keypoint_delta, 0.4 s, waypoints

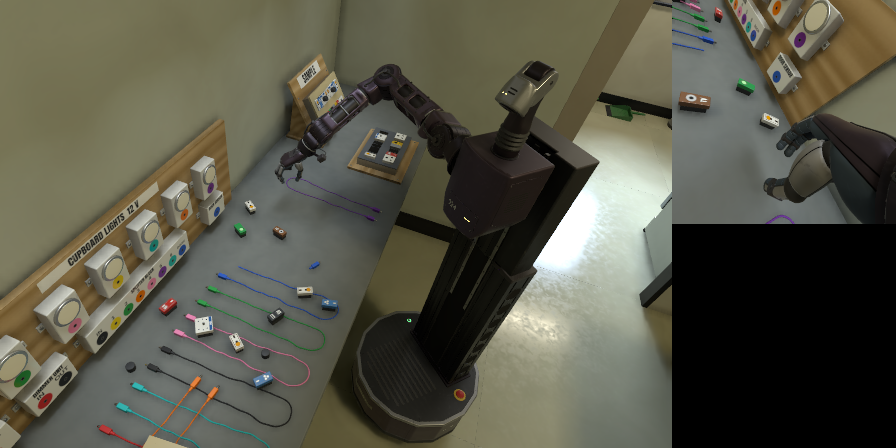R -65 910 1134, 0 100 0, -98 0 -18, 36, tips 12 15 104, 20 64 105, 5 64 105, -8 34 55, -18 33 50. Base. Camera 1026, 7 70 71, 99 -10 0

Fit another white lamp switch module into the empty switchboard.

R500500500504500500496500499t500500500i500500500m500500500r500500500l500500500 B528501555
